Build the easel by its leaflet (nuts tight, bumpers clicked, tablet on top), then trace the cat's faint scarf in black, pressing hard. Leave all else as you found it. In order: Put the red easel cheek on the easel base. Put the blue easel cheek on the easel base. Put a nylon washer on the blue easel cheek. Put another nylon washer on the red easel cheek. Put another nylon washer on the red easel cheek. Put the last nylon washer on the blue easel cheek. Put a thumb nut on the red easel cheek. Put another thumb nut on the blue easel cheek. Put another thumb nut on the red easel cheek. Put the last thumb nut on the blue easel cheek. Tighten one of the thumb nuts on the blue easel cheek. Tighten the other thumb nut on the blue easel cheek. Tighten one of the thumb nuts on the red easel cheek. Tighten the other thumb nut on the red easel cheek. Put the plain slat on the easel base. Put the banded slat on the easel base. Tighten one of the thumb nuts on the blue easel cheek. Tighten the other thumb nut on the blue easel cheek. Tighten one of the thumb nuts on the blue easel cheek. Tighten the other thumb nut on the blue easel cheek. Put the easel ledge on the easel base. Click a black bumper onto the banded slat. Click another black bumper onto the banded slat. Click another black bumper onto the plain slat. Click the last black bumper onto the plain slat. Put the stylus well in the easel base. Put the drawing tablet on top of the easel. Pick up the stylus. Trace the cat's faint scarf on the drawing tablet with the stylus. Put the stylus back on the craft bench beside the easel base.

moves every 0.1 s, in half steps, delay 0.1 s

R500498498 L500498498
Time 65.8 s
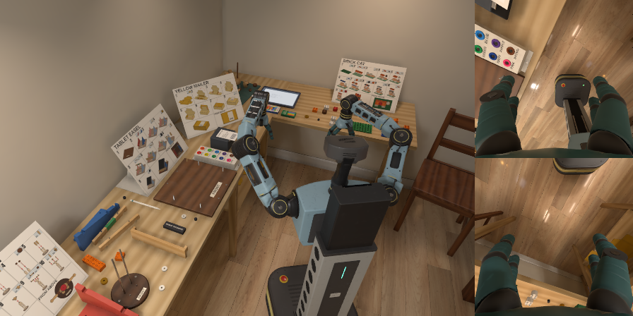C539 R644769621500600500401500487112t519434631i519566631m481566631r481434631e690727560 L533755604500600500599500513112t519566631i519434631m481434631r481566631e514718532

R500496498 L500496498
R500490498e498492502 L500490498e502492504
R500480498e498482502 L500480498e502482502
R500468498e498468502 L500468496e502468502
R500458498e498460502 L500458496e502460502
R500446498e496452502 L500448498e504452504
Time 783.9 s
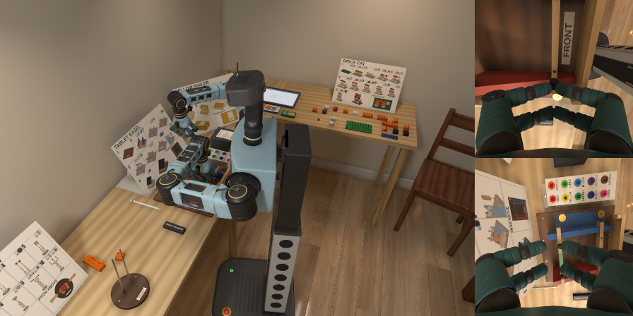C539 R442746592507599516590500456017t519483609i519516609m481516609r481484609e504698620 L466778539501600499594499465003t519509609i519490609m481494607r481506607e448715465

L502534498
hold
hold
hold
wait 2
L500500496
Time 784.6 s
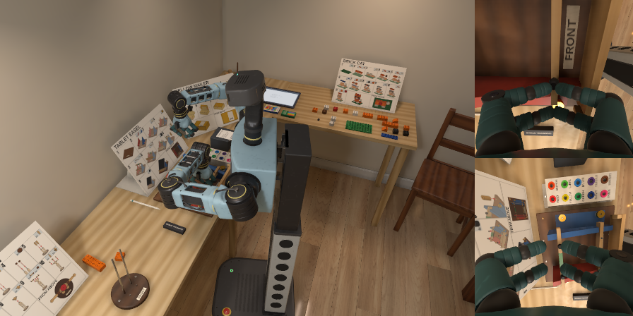C539 R442746592507599515590500456017t519483609i519516609m481516609r481484609e504698620 L466782539500600500594500465003t519509609i519490609m481494607r481506607e448717465

R500498496
hold
hold
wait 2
L502504496
L504508496500500502500
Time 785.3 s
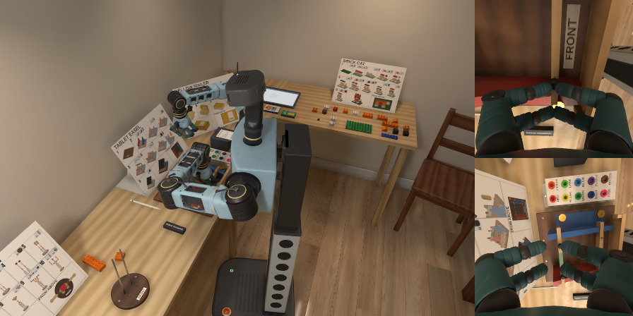C539 R442746592507599515590500456017t519483609i519516609m481516609r481484609e504698620 L466782539500600500594500465003t519509609i519490609m481494607r481506607e448717465

L504512496
L504512498
L504514498
L502514498
L502512498
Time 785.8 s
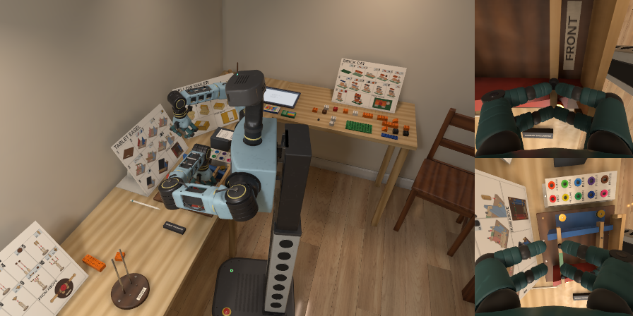C539 R442746592507599515590500456017t519483609i519516609m481516609r481484609e504698620 L466786538500600499594500465003t519509609i519490609m481494607r481506607e449719465

L502508498
hold
L502498498
hold
hold
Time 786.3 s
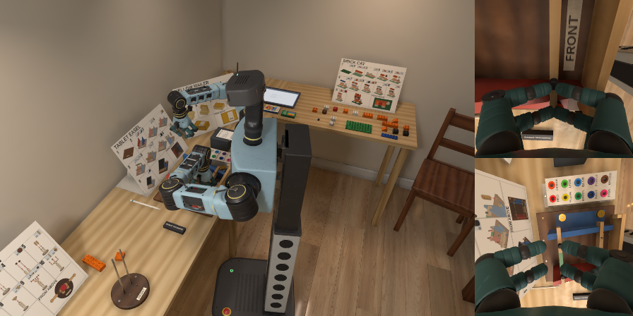C539 R442746592507599515590500456017t519483609i519516609m481516609r481484609e504698620 L466786538500600500594500465003t519509609i519490609m481494607r481506607e449719465

hold
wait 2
L504504496502502502500
L504508496
L504512496
L504514496
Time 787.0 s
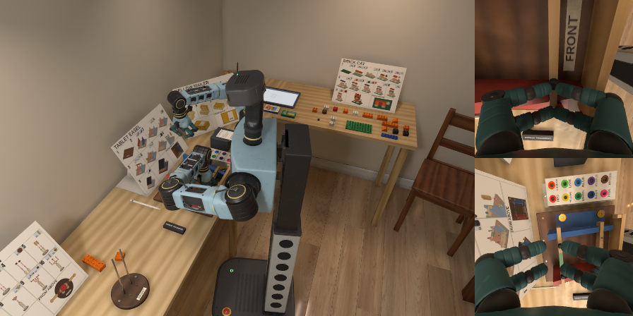C539 R442746592507599515590500456017t519483609i519516609m481516609r481484609e504698620 L466786538499600501593502464003t519509609i519489609m481494607r481506607e449719465

L504514496
L504516496
hold
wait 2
L502504498t500497499i500506498m500503498r500497498
L502498498t500500501i500500501m500500501r500500499
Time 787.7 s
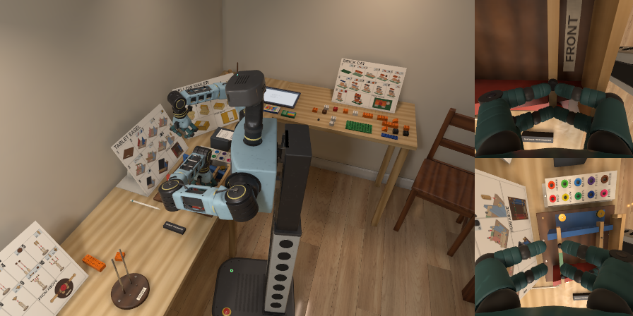C539 R442746592507599516590500456017t519483609i519516609m481516609r481484609e504698620 L466787538499600502593502465004t519508608i519489607m481494607r481506607e449720464

L502494498t500502500i500498500m500498500r500502500
L504490498t500505500i500495500m500496500r500504500
L504486498t500508500i500493500m500491500r500508500
L502486496t500506501i500496501r500508501
L500490496i500499501m500494501
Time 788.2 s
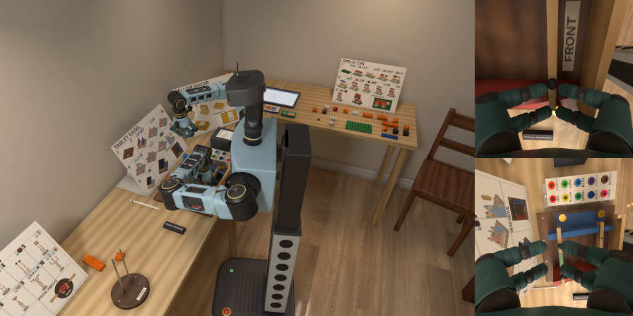C539 R442746592507599515590500456017t519483609i519516609m481516609r481484609e504698620 L467785538499600500593501464016t519515608i519483608m481487608r481513608e449719465

L500494496
hold
Lm500499500
hold
Lm500499500
L502490498
L502474498
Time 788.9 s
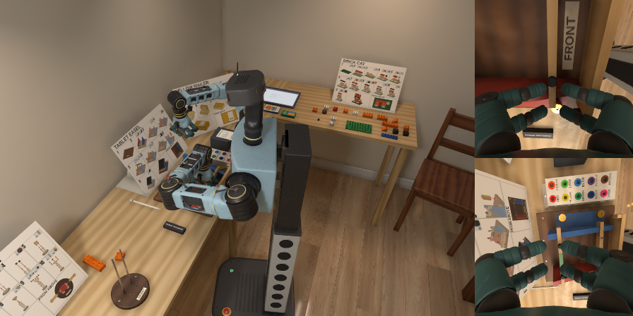C539 R442746592507599515590500456017t519483609i519516609m481516609r481484609e504698620 L467784538499600500593501464016t519516609i519484609m481484609r481516608e449718464

L502456498
L502446498
L502452498
hold
hold
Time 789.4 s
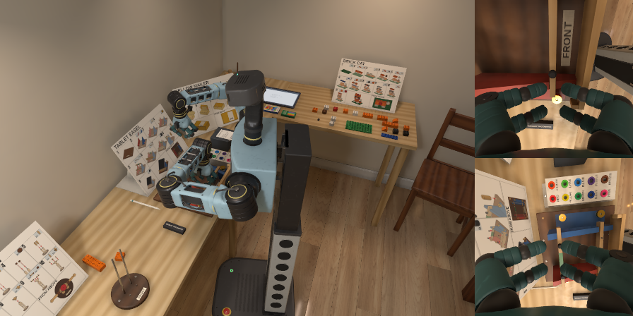C539 R442746592507599515590500456017t519483609i519516609m481516609r481484609e504698620 L467776538499600501593501464016t519516609i519484609m481483609r481516608e447715464

hold
hold
Lt500502503i500498503m500498503r500502503
Lt500512514i500488514m500488514r500512514
Lt500528521i500470522m500470522r500531522
Lt500539518i500458519m500458519r500542519
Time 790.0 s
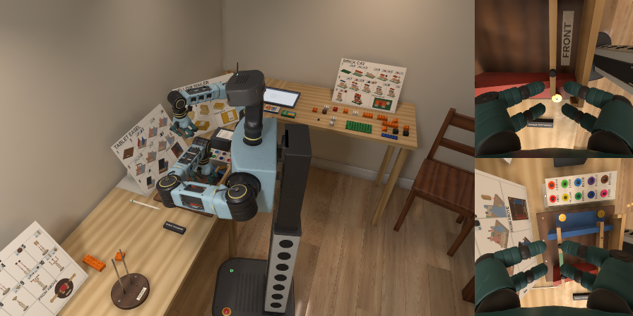C539 R442746592507599515590500456017t519483609i519516609m481516609r481484609e504698620 L467775538499600500593501464041t519529623i519472622m481472622r481527622e447715464

Lt500536509i500463510m500463510r500537510
Lt500522501i500478502r500522502
Lt500510499i500489499m500489499r500512499
Lr500505499
Lm500498499
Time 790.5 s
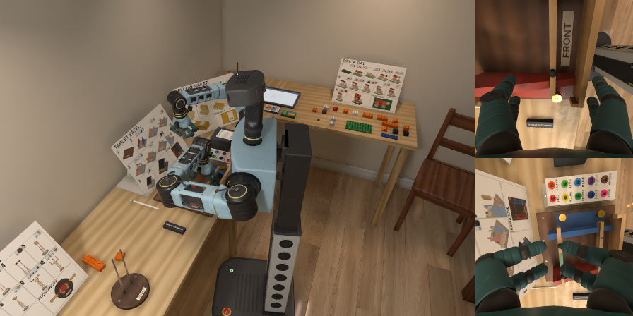C539 R442746592507599515590500456017t519483609i519516609m481516609r481484609e504698620 L467775538499600500593501464112t519566631i519435631m481435632r481565631e447715464

R503506486498490502500t500499500i500502500m500502500r500498500 L489494485500498500500t500488500i500511500m500511500r500488500
R505520466494470501500 L468488461500496500500
R505532446490450503500t500499500 L440480432500490500500t500489499i500511499m500511499r500489499e469484427
R506538436488434503500 L417472405500486500500t500490499i500510499m500509499r500490499e464478400
R504538436486426503500 L400468392500482500500t500489500i500510500m500510500r500489500e467476384
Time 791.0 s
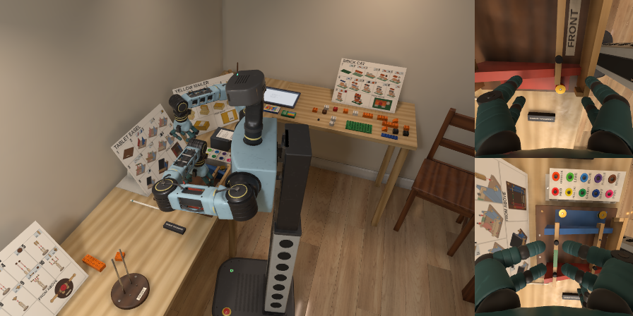C539 R442750586504599513596500473020t519482609i519518609m481518609r481482609e504699620 L461773531499600501595501467090t519553631i519446631m481446631r481553631e445714458

R506540438484424502500 L393466383500478500500t500488500i500512500m500511500r500488500e476478377
R506542436484424500500 L393466381500476500500t500489500i500512500m500511500r500488500e486476376
R509544433484426498500 L393464381498474500500t500495500i500504500m500510500r500495500
R508538440486440497500 L391464381498474500500t500497500i500505500m500504500r500495500
R504522462490464497500 L389466379498472500500i500501500m500501500r500499500
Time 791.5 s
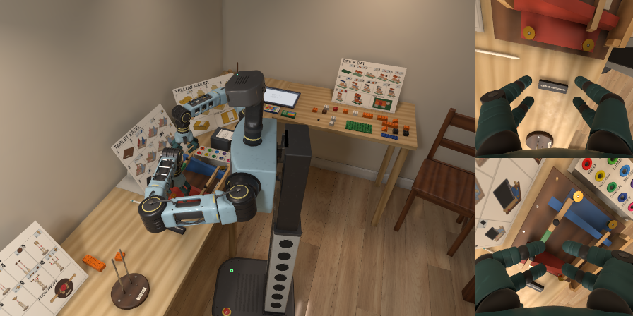C539 R443760571500600502595500532020t519482609i519518609m481518609r481482609e502702620 L436765505499600501599501485062t519538631i519460631m481461631r481539631e440708428

R502508484496484500500 L389466379498472500500t500495500i500507500m500505500r500493500
L391464379498474500500t500499500i500502500m500502500r500499500
L393464381498476500500t500495499i500507499m500508499r500492499
L391464381500476500500t500502500i500499500m500500499r500501500e520478442
R502500498 L395468383500478500500t500502500i500499500m500499500r500502500e519480452
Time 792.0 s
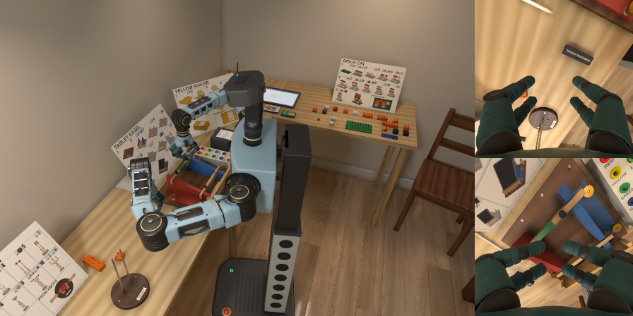C539 R443761570500600500592500539020t519482609i519518609m481518609r481482609e501702619 L415759483500600501600500502053t519534631i519465631m481466631r481534631e443705412

L400468390500482500500e513476465
L424476414498488502500e508486481
L457484450e503490492
L484492480
hold
